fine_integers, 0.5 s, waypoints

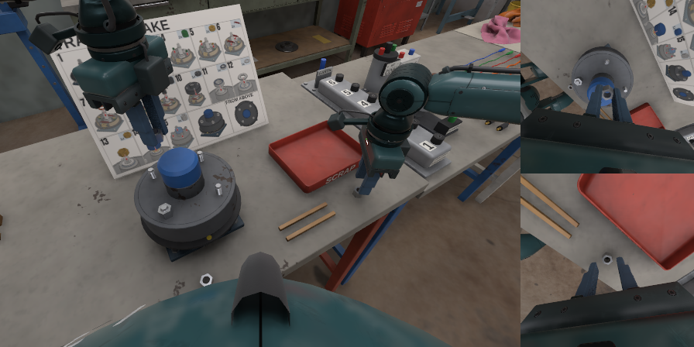R 447 -215 46, -1 -1 -100, 99 -10 -1, 34. L 411 163 205, 0 -1 -100, 95 -31 0, 18. Base. Camera 108 0 451, 66 0 -75, 0 -100 0
44710,-21512,4588,23319,21044,-145,3402,41109,16251,20498,25413,18362,-125,1834,0,0,0

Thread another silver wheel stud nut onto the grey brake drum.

44707,-21512,4589,23324,21034,-148,3402,41220,19665,15088,24927,19114,-65,1336,14,-1,4
